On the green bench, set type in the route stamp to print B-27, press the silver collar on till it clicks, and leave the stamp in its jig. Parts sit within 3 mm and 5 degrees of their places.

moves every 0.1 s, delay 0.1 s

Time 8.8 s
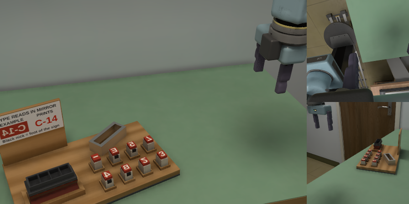C533 R559586394500600500479500598072e620497354

hold
B502500495
B506500483
B512500467
B517500452
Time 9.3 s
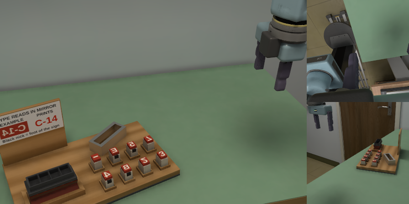C533 R560586399500600500484500599072e618497356

B521501441
B523503436
B524504433
B522504436
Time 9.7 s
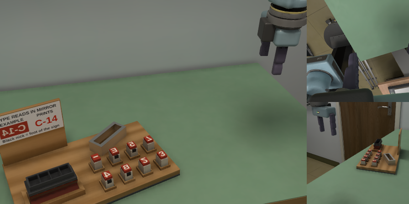C533 R564586415500600500503500600072e613497362

B518504445
B514504455
B508503471
B503502487
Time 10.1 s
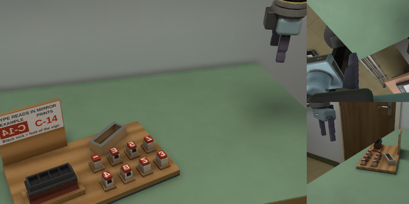C533 R570586425500600500517500599072e611497365

hold
hold
hold
hold
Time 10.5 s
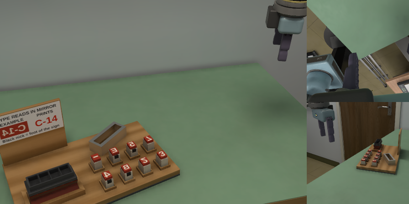C533 R570586425500600500517500599072e611497365

R497502500500499499463
R492506500501498498500
R481514498502495496500
R471521497503492494500
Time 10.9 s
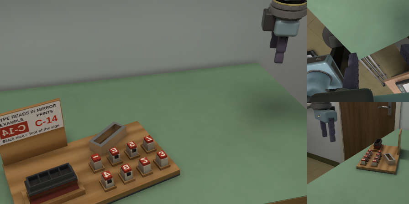C533 R566589425503600502513498599049e608499367

R461527498504489491500
R456530497505488489500
R454531497504487489500
R455529497503487489500
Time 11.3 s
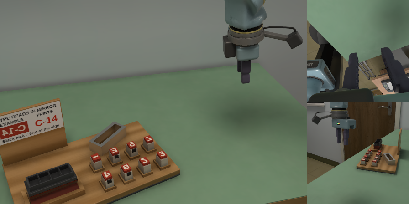C533 R548602424518598509495492600035e590508374

R455529497503488489500
R455530497503488488500
R455530497502488488500
R454529497502488488500
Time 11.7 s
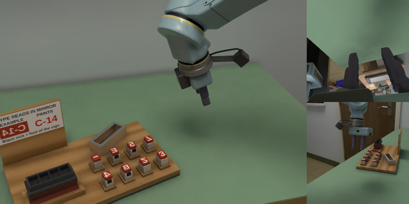C533 R528615423533593517474491596035e569524376

R455528497501488488500
R456529498501489488500
R459528498500490488500
R466524498500492490500
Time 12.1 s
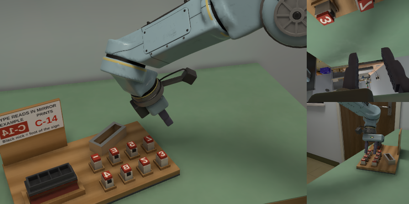C533 R508627422546585524458497590035e549547375

R478516499500495494500
R489508500500497497500
hold
R499501500
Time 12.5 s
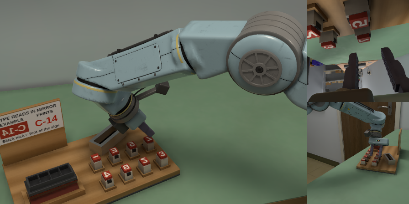C533 R502632422550582527453500588035e543559374

hold
hold
R501501500499500502500
R502502500498500504500
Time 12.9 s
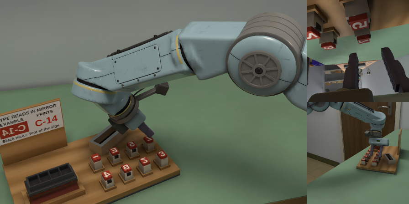C533 R502632422549583527453500588035e544558374

R503505500497500505500
R503508500498500505500
R502512500
R501514500499500501500
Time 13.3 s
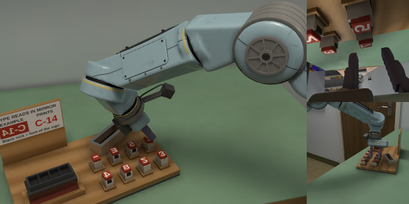C533 R503636422544586524452499588035e546555376

R500514500
R500512500
R499509500
R499506501500500500485
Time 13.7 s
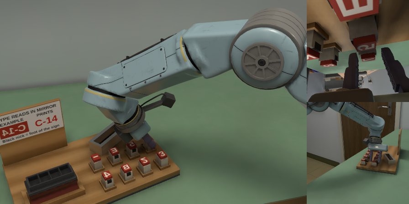C533 R503641422544587524452500588035e545559377

R499503502
R499501502
hold
hold
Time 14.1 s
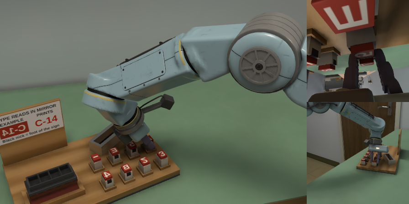C533 R503642423544587524453500588024e545560377

R500500500500500500493
R500500500500500500504
hold
hold
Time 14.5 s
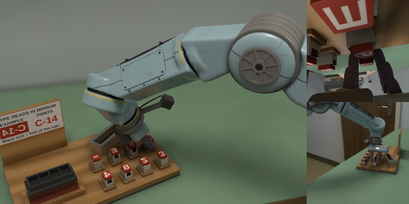C533 R503642423544587524453500588024e545560377

R500494500
R499487499501501501500
R495478496502507504500
R489471493504514508500
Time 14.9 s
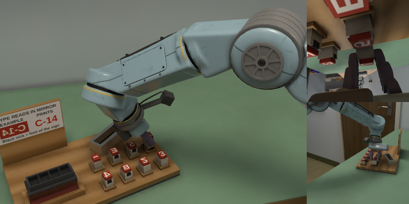C533 R502636422543587523456498590024e546557376

R482468488506523513500
R476473483506530516500
R472482481506535517500
R471492481505537518500
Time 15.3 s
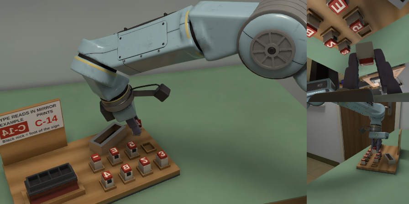C533 R492625415530594516500483599024e546552373

R471498482503538517500
R471499483502539516500
R471500483500540515500
R472500484498539514500
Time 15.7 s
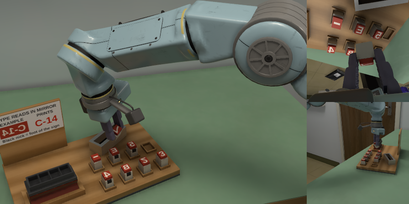C533 R479624408513599507559487580024e544554371

R472499485497540513500
R473499485495540512500
R473499485493540512500e498505501
R474499486492540511500
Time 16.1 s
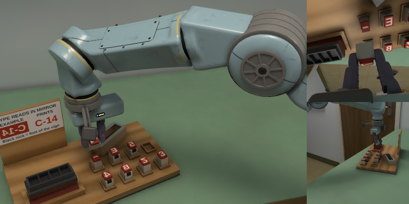C533 R467624401495600497595506532024e542557370

R475498487490540509500
R475499486487539508500
R476500486485539508500
R477500486485538507500
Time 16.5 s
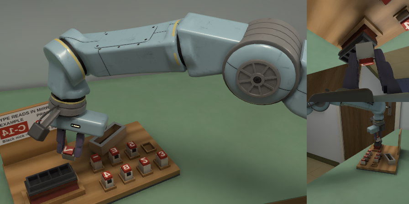C533 R456623395477597488594518470024e541560369

R477499486483538506500
R477500486481537505500
R480501487481533504500
R484501488484527503500
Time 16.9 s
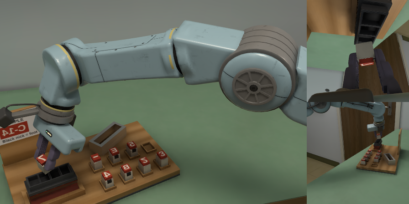C533 R446623389460590480562510422024e540562368

R491501492489517501500
R495500496494508501500
R498501499498503500500
hold
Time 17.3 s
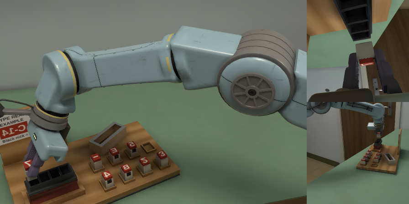C533 R443624387456587477548501412024e539563367

R500500500500500500500
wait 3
R501501502
R502503504
R501506503
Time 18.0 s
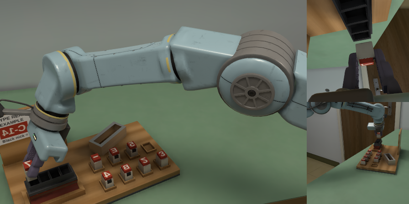C533 R443624387456587477548501412024e539563368

R500509501
R500510500501499500500
R500509500
R500508500
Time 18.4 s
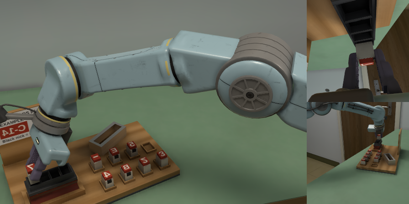C533 R443628388456587477548502412024e539565368

R500507500
hold
R500501500
hold
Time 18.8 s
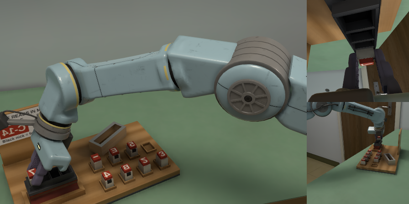C533 R443630388456587477548502412024e539566368

hold
R500500500500500500510
hold
hold
hold
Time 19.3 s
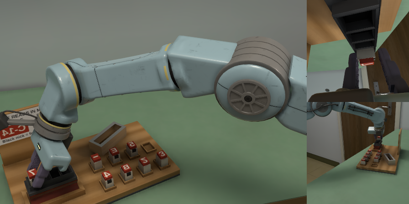C533 R443630388456587477548502412034e539566368

R500497500
R499493501
R501488503500500499500
R505486503501500498500
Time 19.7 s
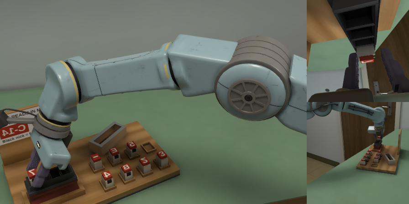C533 R443628388456587477548502412034e539565368

R514487506503500495500
R526493510505500490500
R538499515507500486500
R547500518509500483500
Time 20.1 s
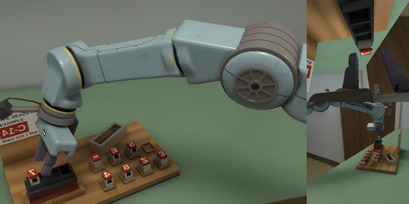C533 R452624392466592482548501413034e542556366

R550500520510500481500
R551502521510500481500
R553507522511501480500
R553513521511501480500e502491492
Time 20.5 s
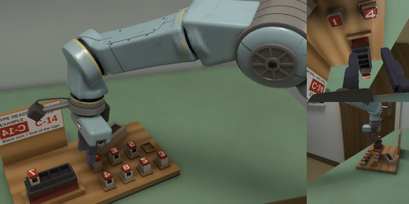C533 R474624400492600496548501413034e544547362

R549520519510500481500
R543523518509500483500
R532519513506500487500
R519512507504500492500
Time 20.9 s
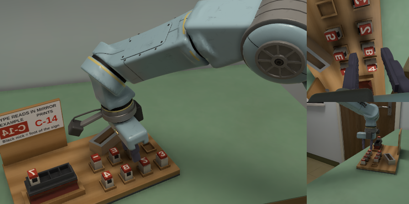C533 R494633408518598510548500412034e543547359

R509506504
hold
hold
R500501500
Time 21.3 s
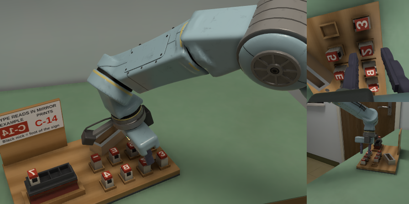C533 R497635410523597512548500412034e543547359

hold
R500502500
R500504500500501499500
R500507500
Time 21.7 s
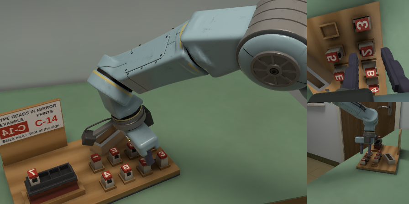C533 R497635409523597512548500412034e543548359

R499510500
R500512500
R500512500
R500509500
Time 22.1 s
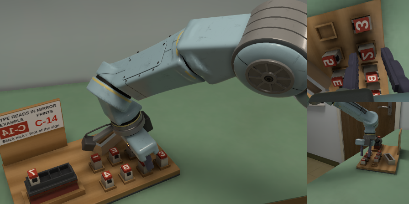C533 R497639410524596512547499412034e542551359

R500506499
R501503498500500500486
R501501498
R501500499
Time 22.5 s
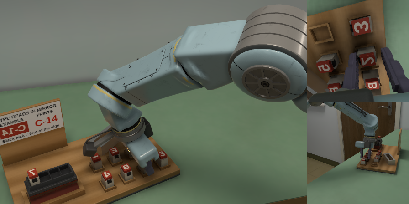C533 R497642409524596512547499412030e541552359

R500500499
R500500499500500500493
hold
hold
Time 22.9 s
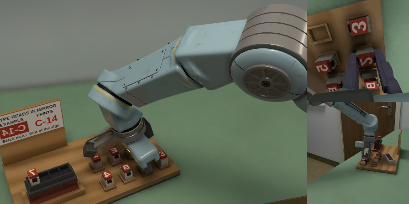C533 R498642409524596512547499412024e541552359

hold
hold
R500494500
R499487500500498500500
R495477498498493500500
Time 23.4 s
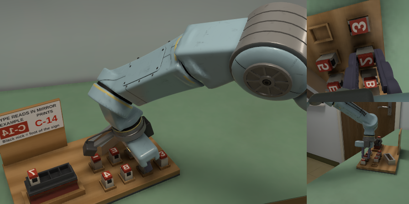C533 R497639409524596512548499412024e542550359

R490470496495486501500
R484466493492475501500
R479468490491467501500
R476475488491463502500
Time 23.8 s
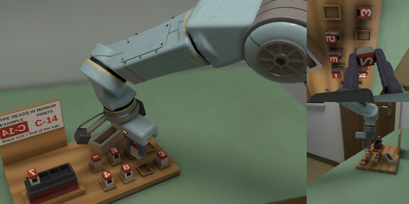C533 R491626406518598509576492435025e545544360

R477485487491461503500
R478494488491461503500
R477498488492460504500
R477500487493460505500
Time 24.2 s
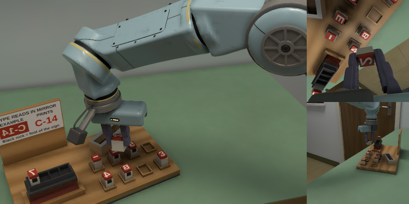C533 R481621400509599505599491490024e546545364

R478499487494460505500
R479499488496460505500
R480500488496460506500
R480500487497460507500
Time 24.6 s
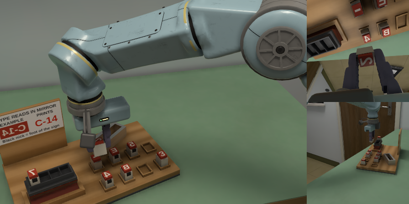C533 R471621395500600500587500550024e545549367

R481499489498460507500
R481499489499460507500
R482500489500461508500
R482499490501461509500
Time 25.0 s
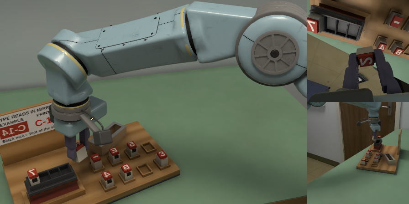C533 R463621390490599495542508590024e544553369

R483499491502460509500
R482501491502460509500
R482500491503462510500
R484501493504465510500
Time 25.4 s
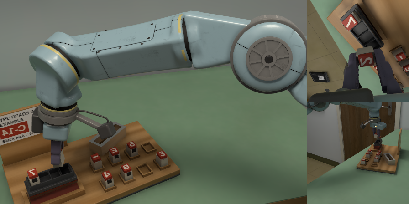C533 R455621386481598490482506598024e542558371

R487500495504471508500
R492501497502482505500
R496500499501491503500
R498499500
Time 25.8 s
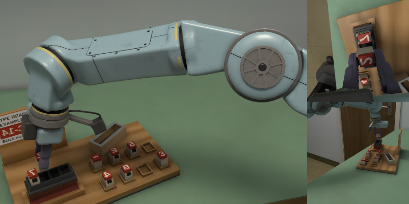C533 R451621385477596488454500589024e541561371

R499500500
hold
hold
R501502501
R501506502501499500500
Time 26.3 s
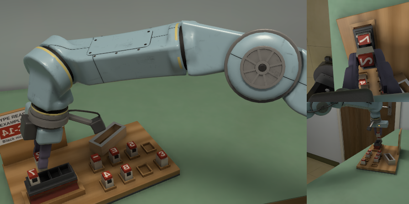C533 R451621385476596488453499588024e541562372

R500510502
R500514500
R500513500
R500510500
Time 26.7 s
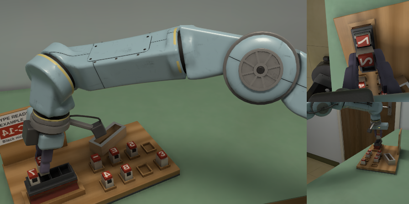C533 R451626385476596488452499588024e541564372

R500508500
R500508500
R500507500
R500505500
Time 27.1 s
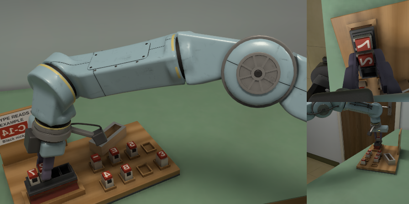C533 R451630385476596488452499588024e541565373

R500503500
hold
hold
hold
R500500500500500500510
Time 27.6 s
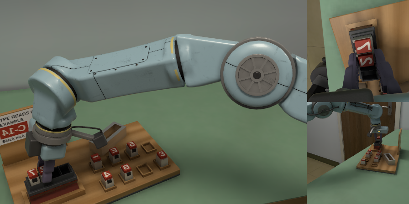C533 R451631385476596488452499588024e541565373

hold
hold
hold
R500499500
R501495499
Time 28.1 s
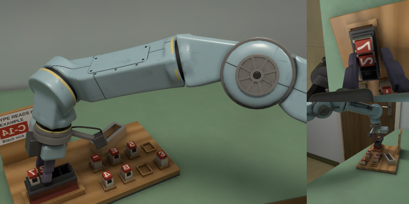C533 R451631385476596488452499588034e541565373

R502489499
R503481501
R506477505500500499500
R515485514501500498500e511484512
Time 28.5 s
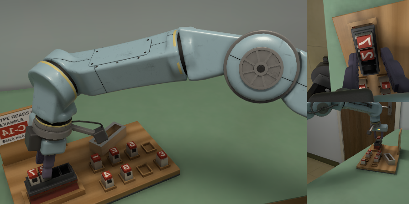C533 R452625385476596488452499588034e542560373

R523499522501501497500
R530513530501501497500
R533522532501500497500
R532525531501500497500
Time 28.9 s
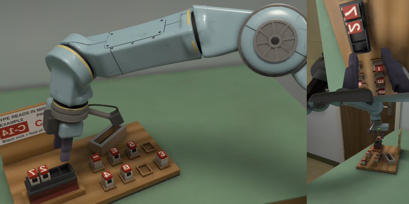C533 R463626396480598490453499588034e550554382

R526523526502500497500
R517516517
R509509509
R504503503500500499500
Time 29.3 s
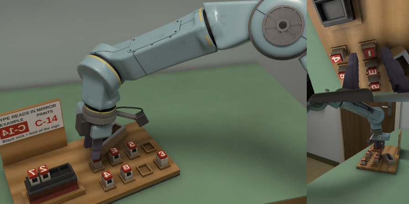C533 R473635405483598492453499588034e554554388

hold
hold
hold
R499503500
R499506501501501500500
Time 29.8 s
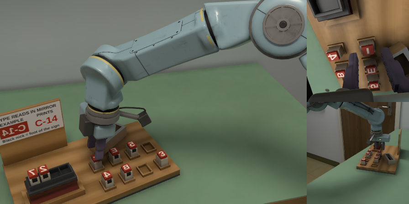C533 R473635406484598492453500588034e553554388

R500510501
R500512500500500500500
R500512500
R500509500
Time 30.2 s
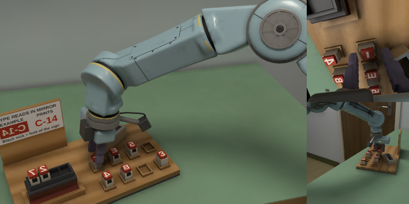C533 R473640406484598492453499588034e553556388

R500507500
R499505501500500500486
R498502502
hold
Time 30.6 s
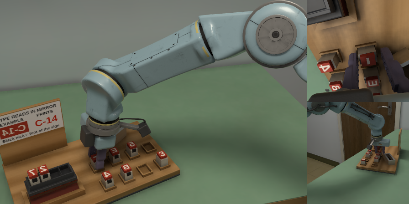C533 R473642406484598492453499588032e552558388

hold
R500500500500500500493
hold
hold
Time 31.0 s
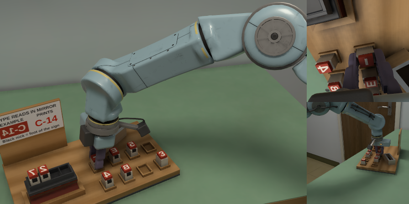C533 R473642407484598492453499588024e552558388

R500495500
R499487499
R496476495
R491469489
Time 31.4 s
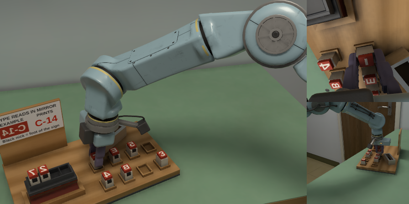C533 R473639406484598492453499588024e552556387

R484465482
R479467477
R477475473
R477484473
